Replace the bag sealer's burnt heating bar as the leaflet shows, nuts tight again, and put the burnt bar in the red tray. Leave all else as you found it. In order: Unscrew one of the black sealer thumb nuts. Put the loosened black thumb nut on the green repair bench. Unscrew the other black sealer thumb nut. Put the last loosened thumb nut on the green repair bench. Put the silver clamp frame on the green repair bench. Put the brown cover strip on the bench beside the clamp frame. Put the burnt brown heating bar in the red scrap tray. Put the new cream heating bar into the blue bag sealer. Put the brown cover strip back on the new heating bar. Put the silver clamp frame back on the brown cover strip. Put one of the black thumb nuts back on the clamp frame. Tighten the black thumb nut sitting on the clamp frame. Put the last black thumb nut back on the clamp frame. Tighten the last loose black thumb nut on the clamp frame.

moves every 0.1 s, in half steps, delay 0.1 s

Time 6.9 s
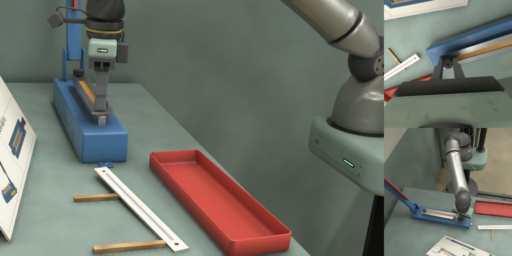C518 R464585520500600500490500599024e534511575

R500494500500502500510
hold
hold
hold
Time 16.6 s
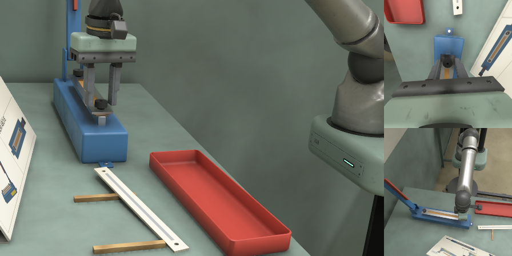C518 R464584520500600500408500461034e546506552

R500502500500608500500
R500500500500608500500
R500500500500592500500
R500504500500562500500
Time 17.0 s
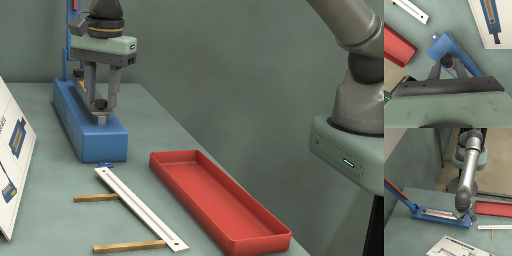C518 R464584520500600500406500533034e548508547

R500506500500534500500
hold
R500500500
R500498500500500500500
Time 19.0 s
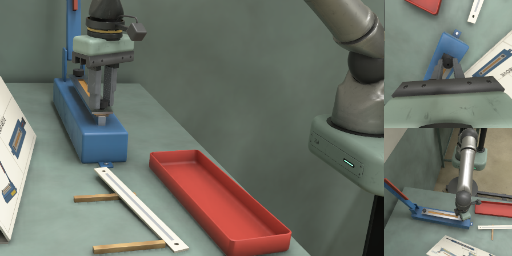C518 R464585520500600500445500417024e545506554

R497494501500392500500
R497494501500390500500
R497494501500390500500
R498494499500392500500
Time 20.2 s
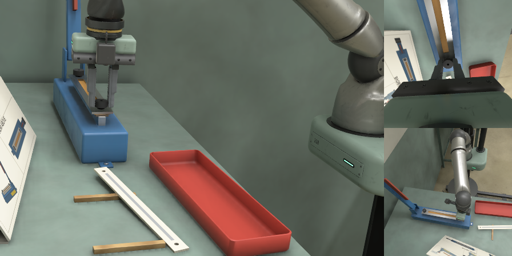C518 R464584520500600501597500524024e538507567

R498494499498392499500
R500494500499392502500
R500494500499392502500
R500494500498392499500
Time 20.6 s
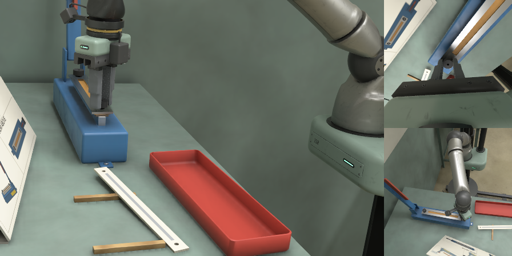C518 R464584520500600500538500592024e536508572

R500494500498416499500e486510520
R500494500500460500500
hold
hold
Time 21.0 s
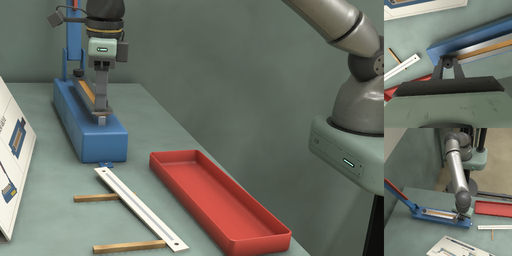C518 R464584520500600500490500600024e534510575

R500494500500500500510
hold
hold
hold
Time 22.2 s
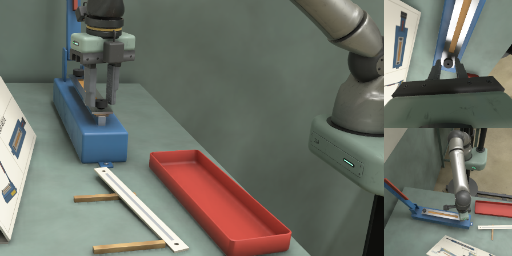C518 R463584520500600500577500564034e537508570

R500500500500608500500
R500498500500608500500
R500500500500608500500
R500500500500608500500
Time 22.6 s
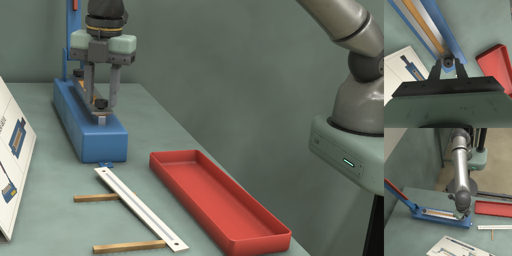C518 R464584520500600500599500486034e539506566

R500500500501610498500
R500500500501608498500
R500500500500608500500
R500498500500608500500
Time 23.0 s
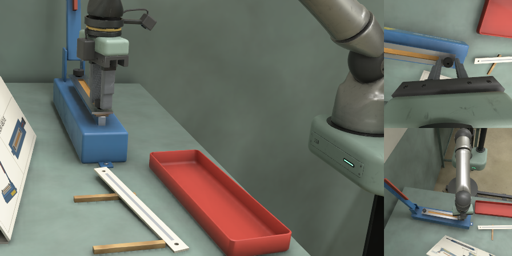C518 R463584520500600500547500412034e542506561

R500500500500608500500
R500502500500608500500
R502500501500608500500
R500500500500608500500
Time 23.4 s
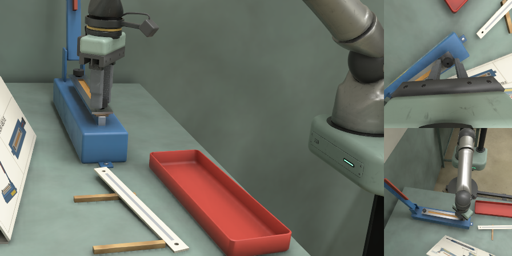C518 R464584520500600500466500406034e544506557

R500500500500608500500
R500500500500608500500
R500500500500608500500
R500500500500608500500
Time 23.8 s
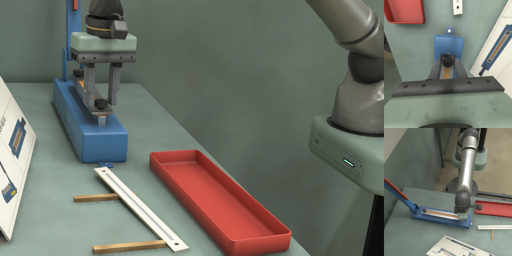C518 R464584520500600500408500461034e546506552

R500500500500608500500
R500500500500608500500
R501500498500604500500
R500502500500578500500
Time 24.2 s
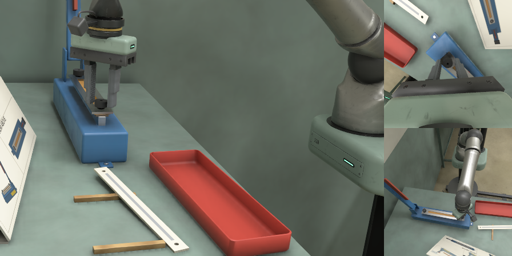C518 R464584520500600500409500542034e548507548

R500506500500548500500
R500504500500522500500
R500502500500506500500
hold
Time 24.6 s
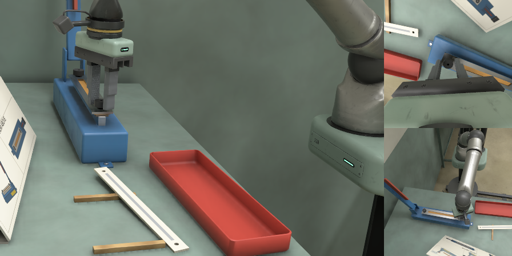C518 R464584520500600500427500568034e549508545

R500500500500500500466
hold
hold
hold
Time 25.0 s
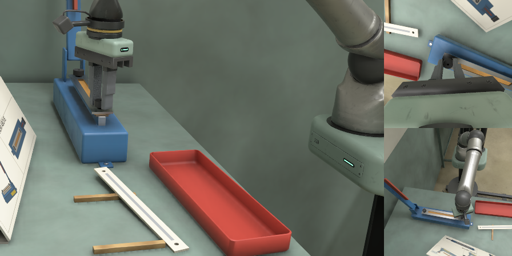C518 R464585520500600500427500569024e549508545

R500500500500496500500
R500496500500484500500
R500494500500466500500
R500492500500434500500
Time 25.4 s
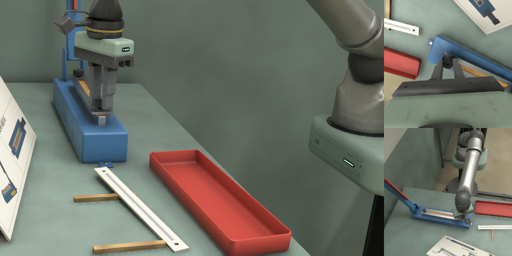C518 R464585520500600500421500562024e549508546

R500492500500406500500
R500492500500394500500
R500492500500392500500
R500492500500390500500
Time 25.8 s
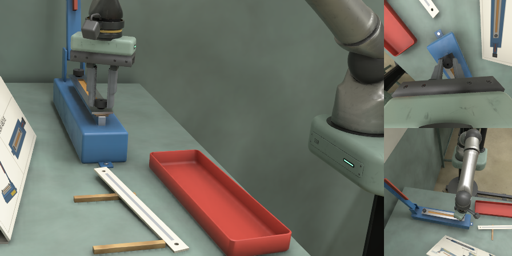C518 R464584520500600500400500506024e547507549

R500492500500392500500
R500492500500392500500
R500492500500392500500
R498492499500392500500
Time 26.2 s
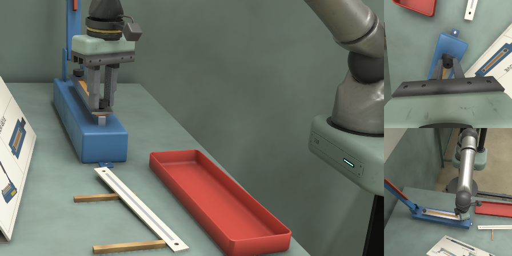C518 R464584520500600500437500423024e545506554

R498492499498392499500
R498492499498392499500
R498492499500392500500
R498492499499392502500
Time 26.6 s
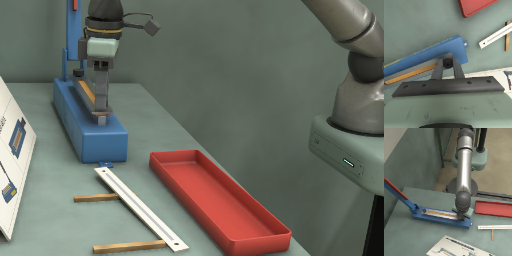C518 R464584520501600500514500401024e543506558

R498492499499390502500
R498494499499390502500
R498494499498392499500
R498494499500392500500
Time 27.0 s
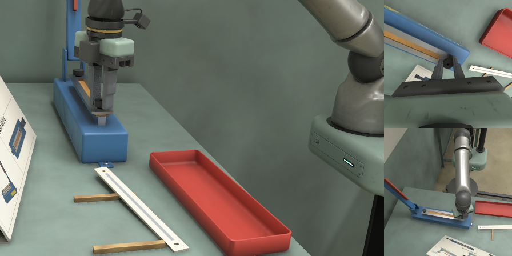C518 R464584520500600500577500436024e541506563

R498494499499392502500
R498494499497392501500
R498494499498390499500
R498494499500392500500
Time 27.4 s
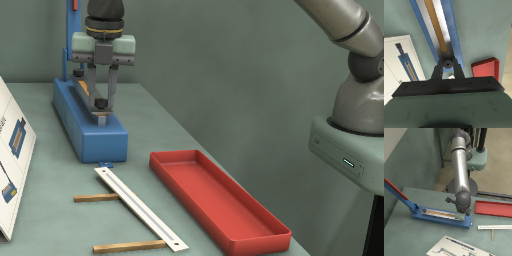C518 R464584520500600500597500524024e539507567

R498494499499392502500
R500494500498390499500
R500494500498392499500
R500494500499392502500
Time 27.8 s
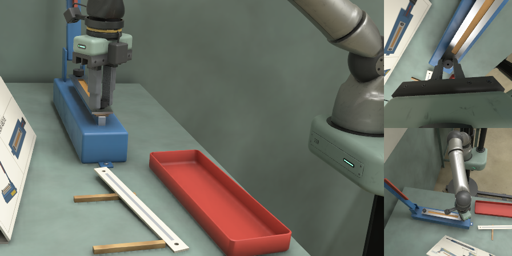C518 R464584520501600500547499588024e536508571

R500494500500400500500
R500494500500438500500
R500494500500478500500
hold
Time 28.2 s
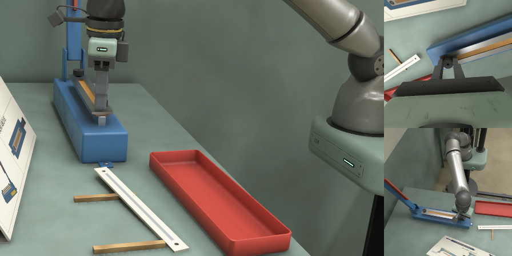C518 R464584520500600500491500600024e534510574

hold
R500494500500502500510
hold
R500496500500500500500
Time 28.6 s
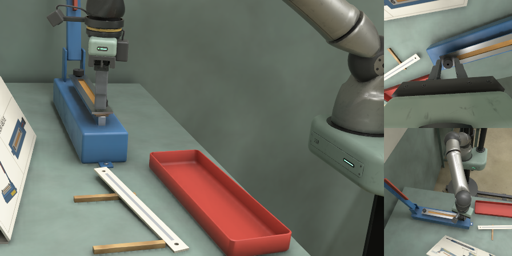C518 R463583520500600500491500600034e534510575

hold
R503502499500508500500
R503502499500544500500
R500502500500584500500
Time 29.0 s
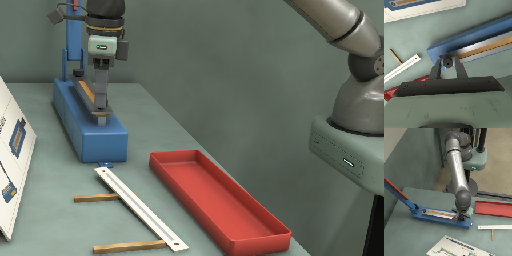C518 R464583520500600500497500600034e534510574

R500500500500600500500
R500498500500602500500
R500500500500604500500
R499500502500604500500
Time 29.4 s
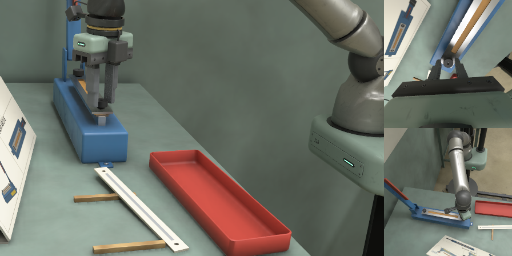C518 R464584520500600500567500574034e536508571

R500500500500604500500
R500500500500602500500
R500500500500602500500
R500500500500604500500
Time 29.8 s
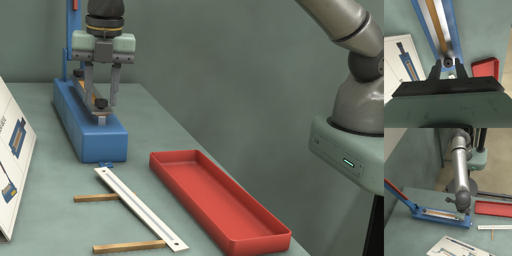C518 R464584520500600500600500504034e539506567

R500500500501604498500
R500500500501602498500
R500500500500602500500
R500500500500604500500
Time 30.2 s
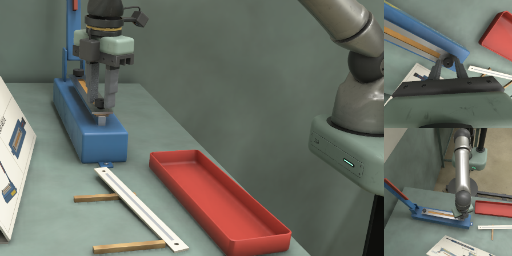C518 R463584520500600500573500432034e541506563

R500500500500604500500
R500500500500602500500
R502498501500602500500
R500500500500604500500
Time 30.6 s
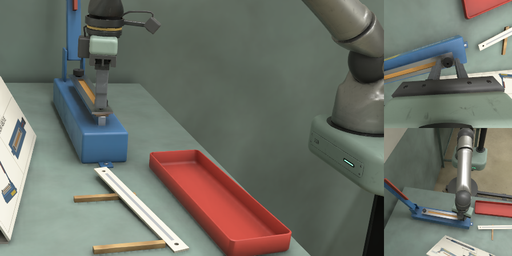C518 R464584520500600500502500400034e543506558

R500500500500604500500
R499500502501598498500
R500502500501574498500
R500506500500546500500
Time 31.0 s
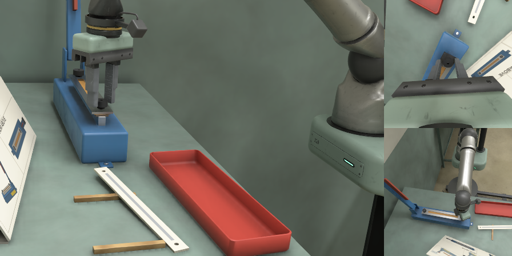C518 R464583520500600500439500421034e545506554

R500504500500522500500
hold
hold
R500500500502500501466
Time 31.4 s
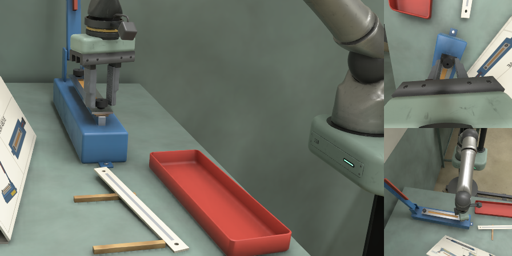C518 R464584520501600500423500436034e545507553

hold
hold
hold
R500500500499498502500
R500498500499484502500
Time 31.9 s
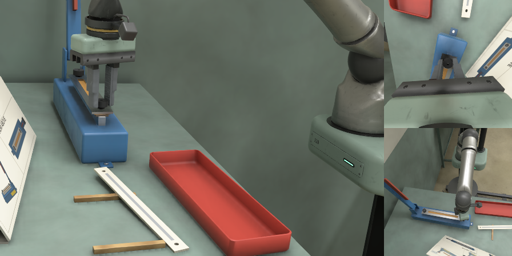C518 R464584520501600501423501436023e546507553

R500494500500466500500
R500494500500436500500
R500494500498410499500
R500494500498398499500
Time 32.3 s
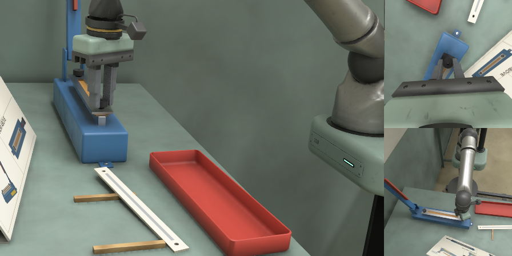C518 R464584520500600500437500423023e545506554

R500494500500396500500
R500494500500398500500
R500494500500396500500
R500494500500396500500
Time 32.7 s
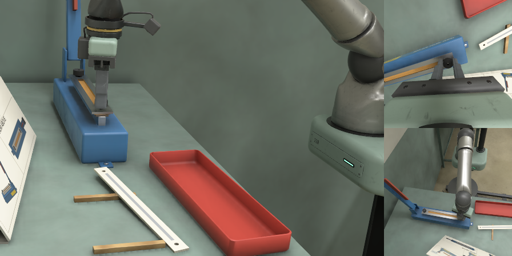C518 R464584520500600500518500402023e543506559

R500494500498396499500
R500494500500396500500
R500494500499398502500e487502527
R500494500498398499500
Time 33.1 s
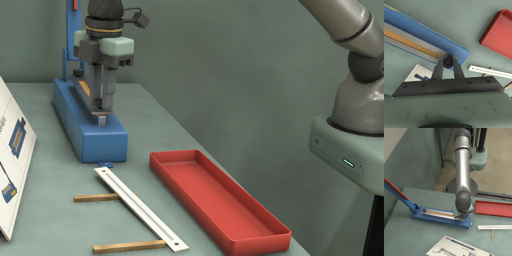C518 R464584520500600500578500437023e541506563

R500494500498396499500
R500494500499396502500
R500494500500398500500
R500494500500396500500
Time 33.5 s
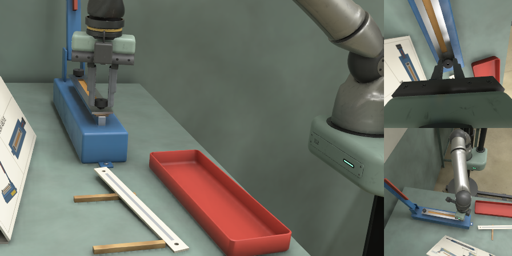C518 R464584520500600500598500521023e538507568

R498494499498396499500
R500494500498398499500
R500504500500396500500
R500504500500396500500
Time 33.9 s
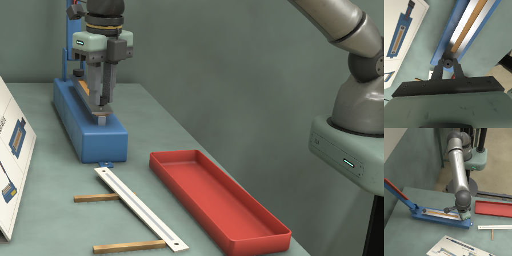C518 R464583520501600500562500578023e536509572

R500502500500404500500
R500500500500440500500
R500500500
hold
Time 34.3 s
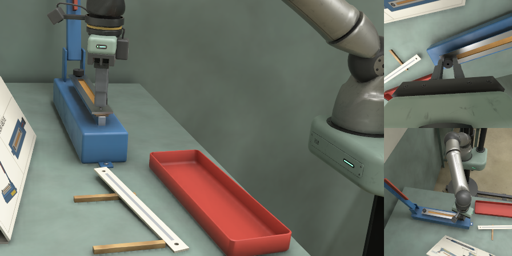C518 R464583520500600500491500600023e534510575

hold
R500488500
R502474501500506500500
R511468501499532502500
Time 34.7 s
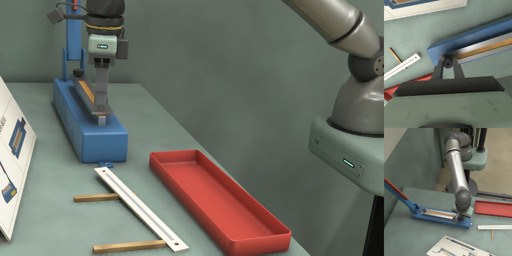C518 R464582520501600500491500600023e534510575

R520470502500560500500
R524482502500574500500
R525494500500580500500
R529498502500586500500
